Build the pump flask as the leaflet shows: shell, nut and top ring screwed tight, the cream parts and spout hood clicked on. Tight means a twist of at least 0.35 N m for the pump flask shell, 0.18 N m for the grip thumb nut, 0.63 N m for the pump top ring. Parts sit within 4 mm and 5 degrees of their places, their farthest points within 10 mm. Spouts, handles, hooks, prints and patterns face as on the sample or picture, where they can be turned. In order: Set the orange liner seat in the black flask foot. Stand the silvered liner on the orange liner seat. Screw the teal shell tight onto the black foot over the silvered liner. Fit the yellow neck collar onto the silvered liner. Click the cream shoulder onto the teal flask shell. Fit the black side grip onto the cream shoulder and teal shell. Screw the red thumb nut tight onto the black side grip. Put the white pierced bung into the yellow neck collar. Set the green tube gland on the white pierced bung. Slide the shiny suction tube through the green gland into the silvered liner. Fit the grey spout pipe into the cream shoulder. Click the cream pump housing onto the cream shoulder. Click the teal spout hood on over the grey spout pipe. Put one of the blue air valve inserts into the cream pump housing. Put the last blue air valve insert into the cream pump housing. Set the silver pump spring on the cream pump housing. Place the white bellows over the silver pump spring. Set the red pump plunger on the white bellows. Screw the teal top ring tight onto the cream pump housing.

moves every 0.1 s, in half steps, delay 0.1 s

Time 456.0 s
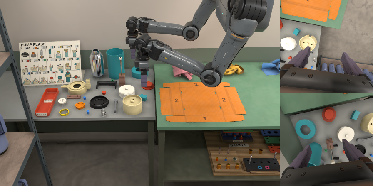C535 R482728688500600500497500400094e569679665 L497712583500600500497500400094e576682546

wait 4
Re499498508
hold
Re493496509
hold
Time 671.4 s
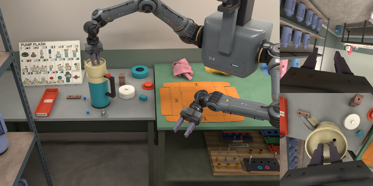C535 R427713635500600499592500540022e504620627 L536740509442539429578500437049e639702494

hold
R502506500
R504514500
R508522501
R512532499
R516540500
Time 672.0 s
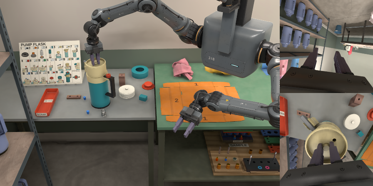C535 R427714635500600499592501540022e505620626 L536740509442539429578500437049e639702494

R516542502
hold
R512532499
R510524499
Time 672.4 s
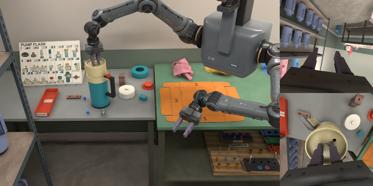C535 R427714635499600500592500540022e505620625 L535740509442539429578500437049e639702494

R506512501
R500502500
R500500500
hold
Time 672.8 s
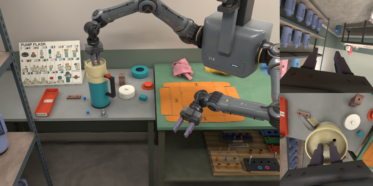C535 R427714635500600500592500540022e504621626 L537740509442539429578500437049e639703494

hold
hold
R500500500500500498528
hold
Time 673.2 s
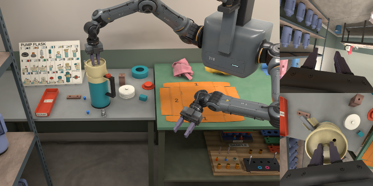C535 R427714635500600500592500540022e504621626 L537740509442539429578500437049e639702494

hold
hold
hold
hold
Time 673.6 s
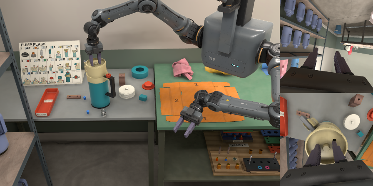C535 R427714635500600500592500540050e504621626 L536740509442539429578500437049e639702494

hold
hold
R500492500
R500478500500500502500
R515468506500496500500
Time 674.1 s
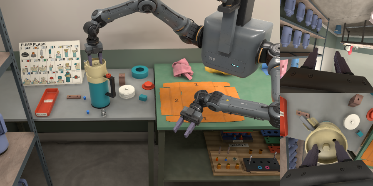C535 R427713635500600500592500540050e505620627 L536740509442539429578500437049e639702494

R542468519499492496500
R567474530497488494500
R586480539495484493500
R596496538493480491500e544468489
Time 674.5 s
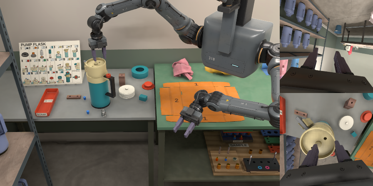C535 R438706640503600498589498547050e513612625 L536740509442539429578500437049e639702494

R597522530493478489500e530482484
R587550517493478489500
R574572505493478491500
R563586498493480491500
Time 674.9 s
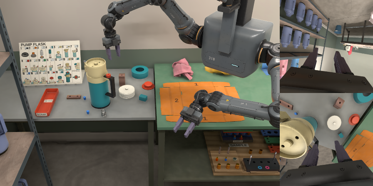C535 R458713645511599494579495561050e516612620 L537740509442539429578500437049e639702494

R559592493493482491500
R557592493493482493500
R555592493493482493500
R555592493491482493500
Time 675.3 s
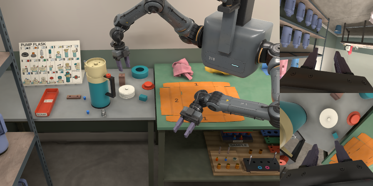C535 R472734644518598490569495572050e509621615 L536740509442539429578500437049e639702494

R555592493491482493500e460548495
R555590493491482493500
R557590493491482495500
R551584494493484495500
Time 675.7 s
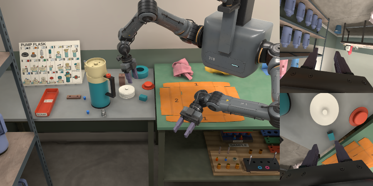C535 R484754642525596486558497581050e500633613 L536740509442539429578500437049e639702494

R545572496493486495500
R533556496494490497500
R523538497496494498500
R512522498498496500500
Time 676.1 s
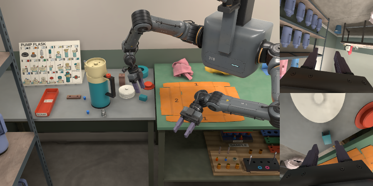C535 R493769641529594484550499587050e494644613 L537740509442539429578500437049e639702494

hold
R502500500
hold
hold
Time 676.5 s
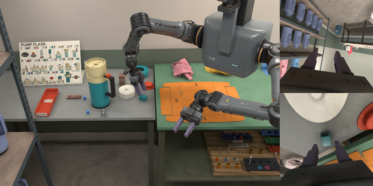C535 R495771641529594484549500587050e494645613 L536740509442539429578500437049e639702494

R502510496
R507522495
R511528495
R511532495498500500500
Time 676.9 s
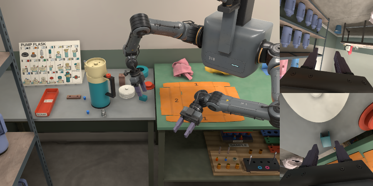C535 R496774641529594484549500587050e493648612 L536740509442539429578500437049e639702494

R509528495
R506522497
R502512496
hold
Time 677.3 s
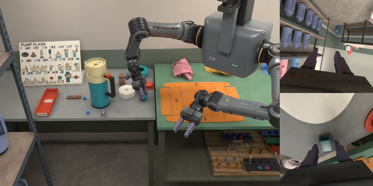C535 R497780640530594483549500587050e492652613 L536740509442539429578500437049e639702494

R500500500
hold
R500500500500500500473
hold
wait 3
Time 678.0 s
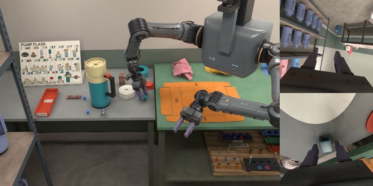C535 R497780639530594483549500587043e492652613 L536740509442539429578500437049e639702494

hold
hold
hold
R500496500500500500493
R500484502500498500504
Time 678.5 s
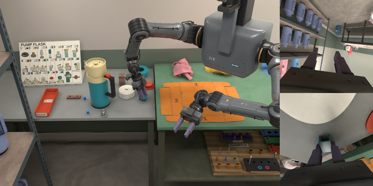C535 R497780639530594483549500587029e492652613 L536740509442539429578500437049e639702494

R496468503500494500500
R486450512500482498500e517462494
R479438520500466498500e524458487
R472428527500454500500
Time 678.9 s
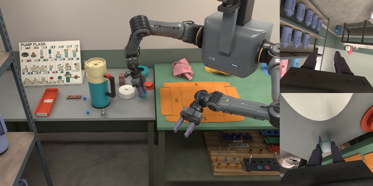C535 R495771641532594486539500592029e496644611 L537740509442539429578500437049e639702494

R468420530500448500500
R466416532500446500500
R466416534500446500500
R464418534502446498500
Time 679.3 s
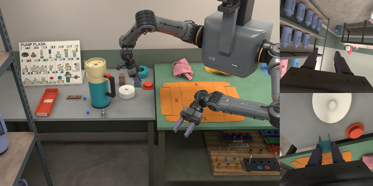C535 R488753648534594499500501600029e504637605 L536740509442539429578500437049e639702494

R464418532502446498500
R464418532500446500500
R464418534500446500500
R464418534500448500500
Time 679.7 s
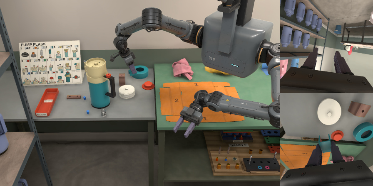C535 R480735656531594514460500592029e510633600 L536740509442539429578500437049e639702494

R462418532500448500500e521484493
R462418532500446498500e521484495
R460418531500446498500
R456420527500444500500
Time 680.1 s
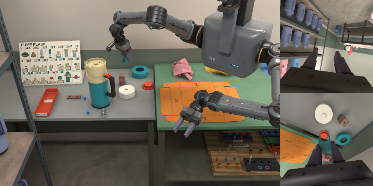C535 R472716663523594525426501567029e514630598 L536740509442539429578500437049e639703494

R451428522500444500500
R436446510500442500500
R422464496500442500500
R411482483502444500500
